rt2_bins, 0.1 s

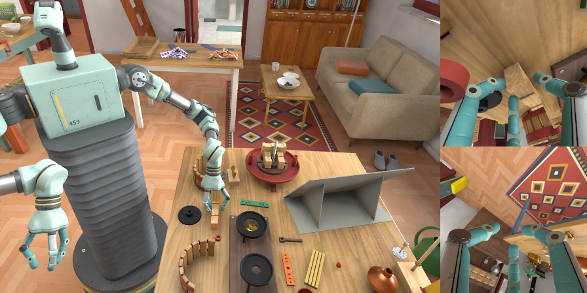R 472 -247 216, 50 -33 -80, 44 89 -9, 40, tips 0 -34 146, 20 11 147, -23 14 146. L 445 316 34, 31 -24 -92, 61 79 0, 42, tips 0 45 146, 18 -10 146, -18 -11 146. Base. Camera 1062 -123 940, -63 48 -61, 59 81 3

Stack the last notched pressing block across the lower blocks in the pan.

0 128 128 128 128 128 128 183 128 128 128 128 128 128 128 128 128 128 128 128 128 128 130 198 128 120 128 123 130 128 133 131 128 128 128 128
